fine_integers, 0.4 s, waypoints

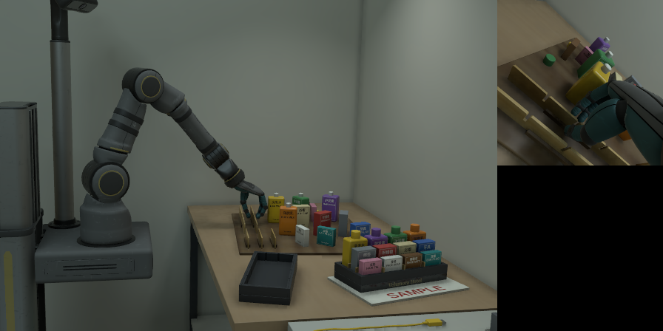R 484 163 36, 6 8 -100, 99 -12 5, 15, tips 13 26 105, 18 53 106, 3 53 106. Base. Camera 120 -1564 470, 19 97 -16, 98 -19 2
48416,16341,3647,-23361,-20700,-1537,1501,1277,2552,10455,1774,5331,10551,347,5294,10552,0,0,0

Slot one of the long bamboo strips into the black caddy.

48553,16210,3658,-23371,-20692,-1544,1524,1279,2585,10408,1772,5351,10556,349,5283,10493,3,6,-3
